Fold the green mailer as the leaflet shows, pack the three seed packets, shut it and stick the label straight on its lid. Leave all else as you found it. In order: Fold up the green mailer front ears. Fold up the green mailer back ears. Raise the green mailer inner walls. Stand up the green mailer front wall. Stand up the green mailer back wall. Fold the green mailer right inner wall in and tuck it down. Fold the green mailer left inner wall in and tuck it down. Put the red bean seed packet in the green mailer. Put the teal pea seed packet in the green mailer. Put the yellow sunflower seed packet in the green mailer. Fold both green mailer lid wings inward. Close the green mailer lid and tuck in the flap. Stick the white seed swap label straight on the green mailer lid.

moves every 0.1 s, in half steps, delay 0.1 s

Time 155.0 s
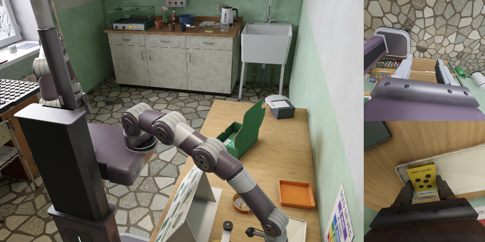C532 R572734384516598493544500590058e517640424 L357698588515599500533495594059e355581553

hold
hold
hold
hold
R498454508500500500496
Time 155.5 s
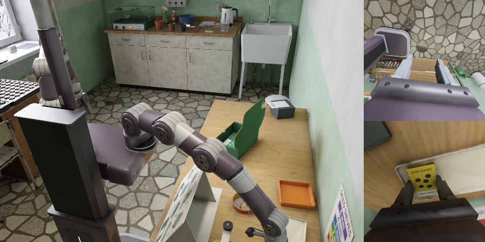C532 R572734385516598493544500590057e517639424 L357698588515599500533495594059e355581553

R496416518500502500500
R490410548
R483432576500504502500
R481446592500506502500
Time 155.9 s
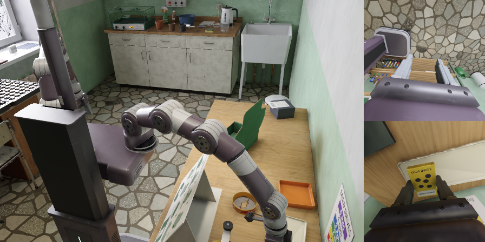C532 R571719391516598492545500589057e517623427 L357698588515599500533495594059e354581553

R481458598502506502500
R479462600502504502500
R479460600502504502500
R479460600502506500500
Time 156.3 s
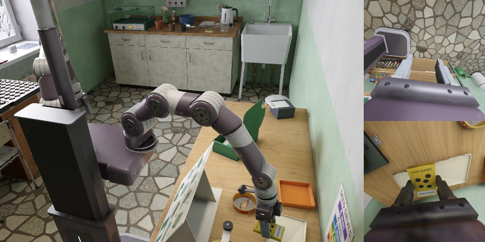C532 R567710412515598491549500587057e516606438 L357698588515599500533495594059e355581553

R479462600500506500500
R479462600500506502500
R481460600502506502500
R481462600502506500500
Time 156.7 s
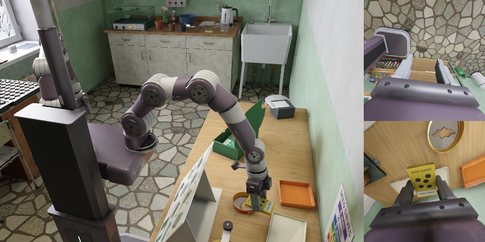C532 R563702433515598490553501585057e513594451 L357698588515599500533495594059e355581553

R481462600502506500500
R479462600
R479462600502504502500
R479462600500506502500
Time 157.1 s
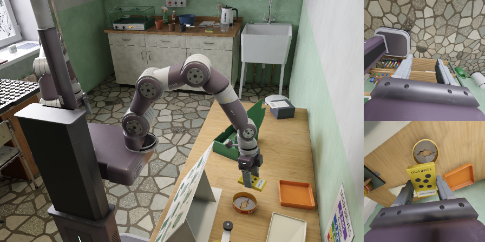C532 R560695454515598490556500583057e509585464 L357698588515599500533495594059e355581553

R481462600500506500500
R481462598502506500500
R481462598502506502500
R481460598502506502500
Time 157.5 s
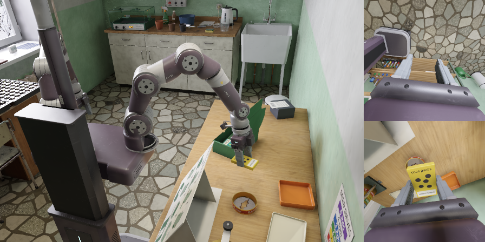C532 R556687476514598489559500580057e503579476 L357698588515599500533495594059e355581553

R481462598502504500500
R477466600502504500500
R475470600500506500500
R469478598500506500500
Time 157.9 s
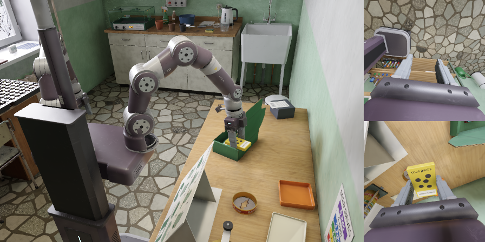C532 R552679497514598488562500578057e497575486 L357698588515599500533495594059e355581553

R463488596502504500500
R455500596502504502500
R449508596502504502500
R449510592502504500500
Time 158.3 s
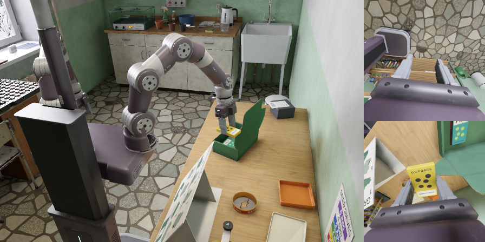C532 R543678518513598488565501576057e493575496 L357698588515599500533495594059e355581553

R453514592
R469526592502502500500
R491542588502500500500
R523556574504496500500
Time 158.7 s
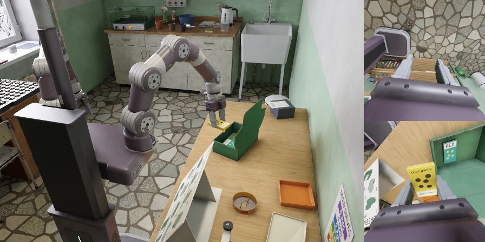C532 R536683538513598488567500575057e491579507 L357698588515599500533495594059e355581553

R549566562504494498500
R564568551504494498500
R566570547504494498500
R564572543504494496500
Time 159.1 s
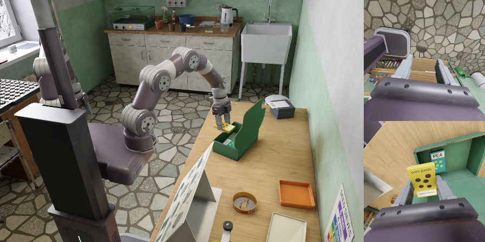C532 R546697551513599489564500577057e499594518 L357698588515599500533495594059e354581553

R556578538504494496500
R542588528
R526594516502496498500e526592522 Le500502500
R512586506500498498500e516576516
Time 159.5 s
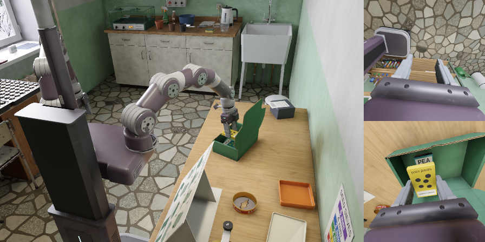C532 R557714558514599491561498579057e508614524 L357698588515599500533495594059e354581553

R504568500
R500538498
hold
hold
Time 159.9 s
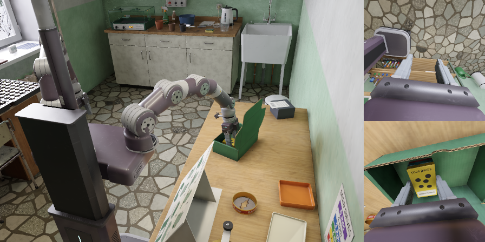C532 R558727559515598491561498579057e510627526 L357698588515599500533495594059e355581552

hold
R498498498500500502513
hold
R500498498500500500500
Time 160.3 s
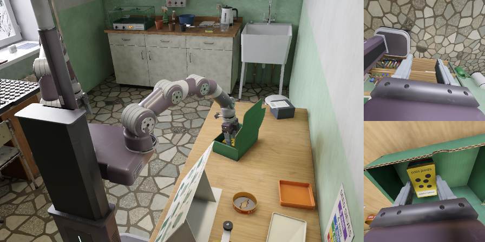C532 R558727559514599491561499579069e510627526 L357698588515599500533495594059e355581552

hold
R498474498
R496430498504498502500
R478406496506488504500
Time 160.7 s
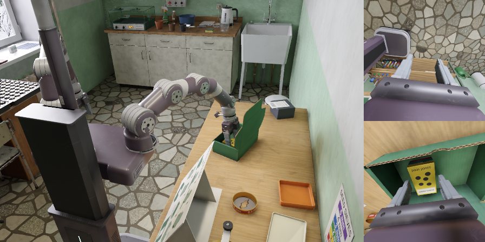C532 R558723559515599491561498580070e510626526 L357698588515599500533495594059e355581552

R450412492504474508500
R422430487502460512497
R404450487502450514500
R394462485500444514500
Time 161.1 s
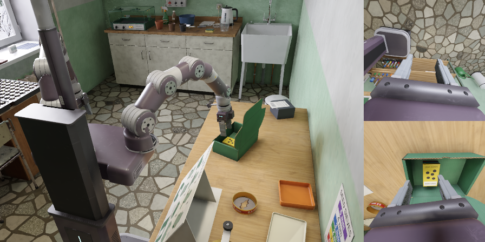C532 R546706557511599497542498591067e505605522 L357698588515599500533495594059e355581552

R392466483500442514500
R392470483500440512495
R394474483500438510500
R396478483498434508500
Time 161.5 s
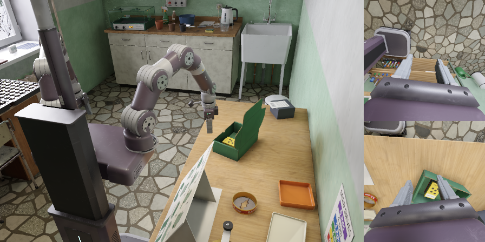C532 R524700554503600500500500600062e495591519 L357698588515599500533495594059e355581552

R404482483498432506500
R410486485498432504500
R414488485498432504500
R414488485500432504500
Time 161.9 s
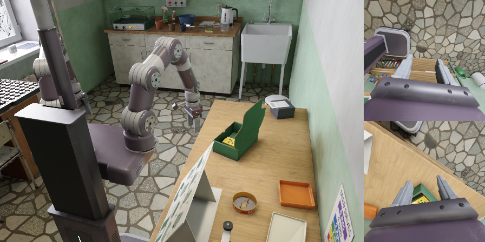C532 R504696552501600500452501588062e484583517 L357698588515599500533495594059e355581552

R414490485500432502500
R412488485500430502500
R414488485500432502500
R432490489500446502500
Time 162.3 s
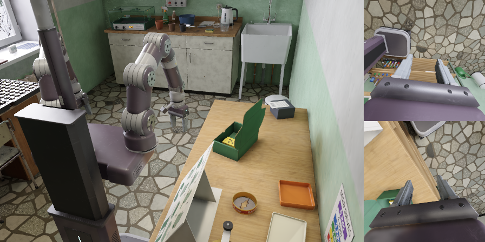C532 R485694549501600501415500553062e473578516 L357698588515599500533495594059e355581552

R466496494498474502500
hold
hold
hold
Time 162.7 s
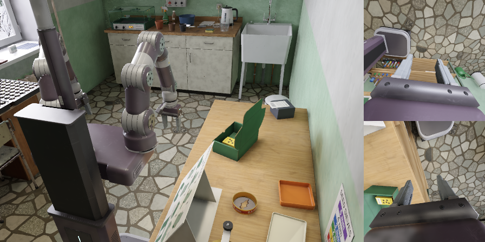C532 R479694548500600500407500538062e468576515 L357698588515599500533495594059e355581553

hold
hold
R500498496
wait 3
E507500
E527500
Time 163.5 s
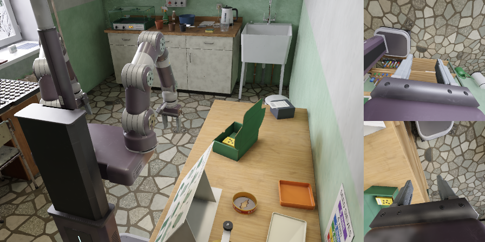C532 R479693548500600500407500538062e468576515 L357698588515599500533495594059e355581552

E558500
E591500
E620500
E641500
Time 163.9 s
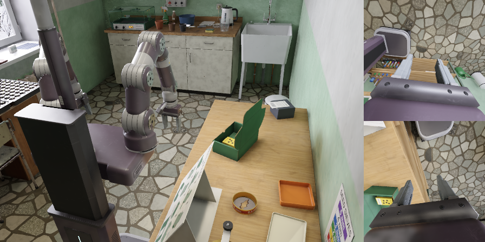C532 R479693548500600500407500538062e468576515 L357698588515599500533495594059e355581552

R501500498 E651500
E650500
E637500
E614500
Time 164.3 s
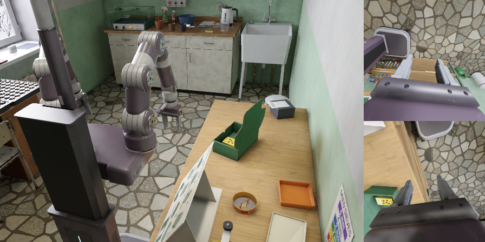C532 R479694548500600500407500538062e468576515 L357698588515599500533495594059e355581552

R501498497 E582500
hold
hold
hold
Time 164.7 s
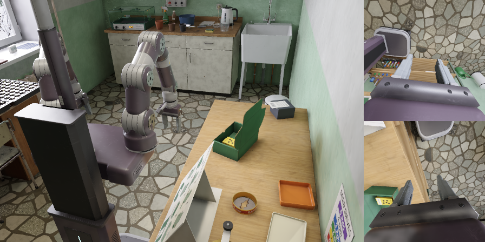C532 R479694548500600500407500538062e468576515 L357698588515599500533495594059e355581552

hold
hold
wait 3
B502502496
B504505490
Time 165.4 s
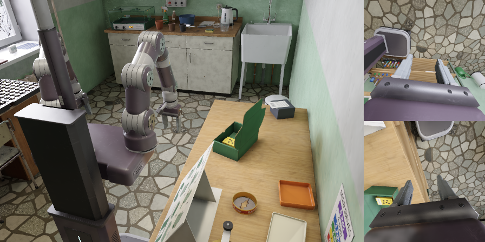C532 R479694548500600500407500538062e468576515 L357698588515599500533495594059e355581552

B506508483
B509511478
B511514471
B514516465
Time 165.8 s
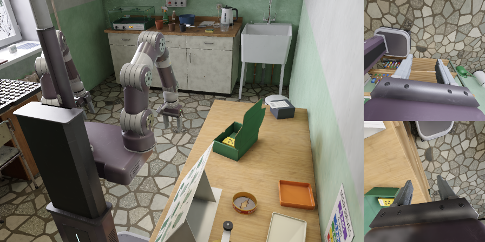C532 R480694548500600500409500542062e468576515 L360698593515599499538495593059e356581558

B516519460
B519522454
B521524448
B522526445
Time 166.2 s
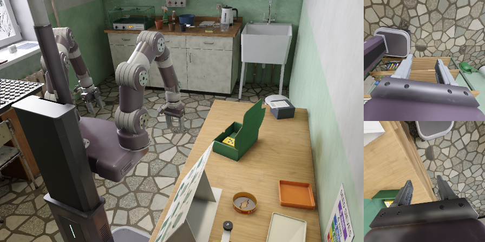C532 R483694547500600500415500553062e467576516 L369698607515599498548495587059e361581572

B525528439
B526530435
B528532431
B530534427
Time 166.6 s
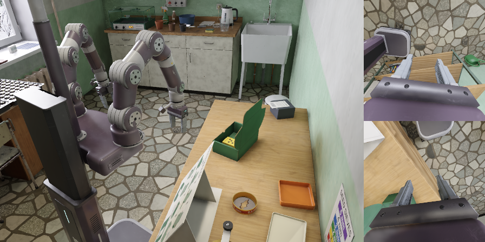C532 R488693546500600500426500567062e467576518 L386698625514599495563495577059e372581592

B531534425
B533536421
B534537418
B535538416
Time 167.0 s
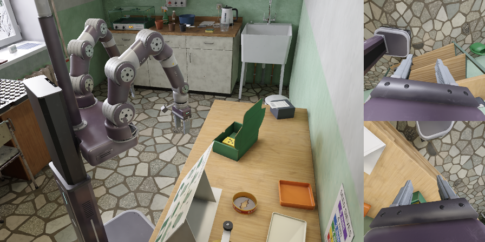C532 R493693543500600500442500582062e466576521 L411698643513599492579495561059e390581614

B535538416
B536539415
B536539414
B536539414
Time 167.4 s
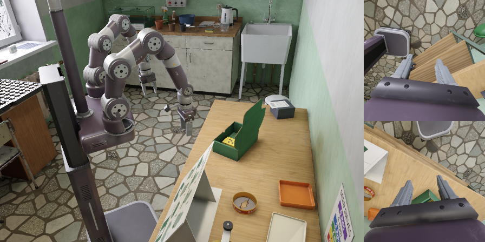C532 R498693539500600500465500594062e466576524 L444698656510599489592495539059e417581633

B536539414
B535538415
B534537417
B534537419
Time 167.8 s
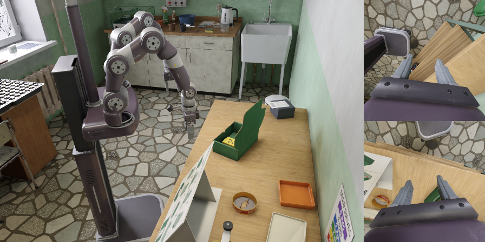C532 R501694534500600500490500600062e467576527 L480698660507599487599495515059e447581645

B534537420
B532535423
B530533427
B529532430
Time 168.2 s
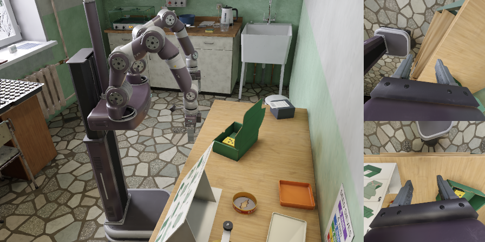C532 R504694528500600500514500599062e469576530 L513698656503599485599495491059e478581649

B527531433
B525528438
B524527442
B521525448
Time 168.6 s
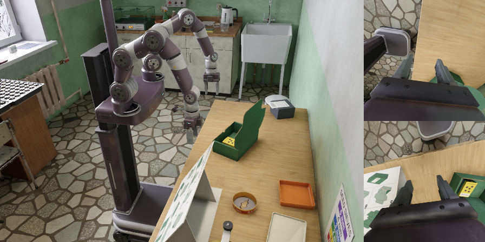C532 R504694522500600500534500594062e471576531 L539698646501599485596495471059e503581646

B519522453
B517519458
B515517463
B512515469
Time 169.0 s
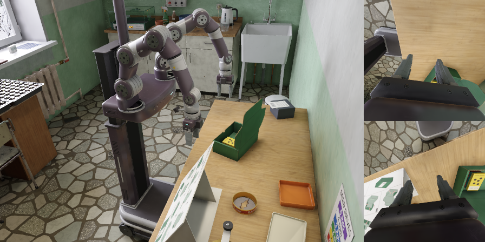C532 R504694519500600500547500588062e472576532 L557698636498599485590495457059e521581642

B509512475
B507509481
B505506488
B502503494
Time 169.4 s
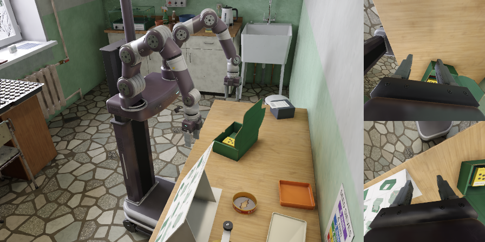C532 R504694516500600500554500584062e473576533 L565698630497599485587495450059e530581638

hold
hold
hold
hold
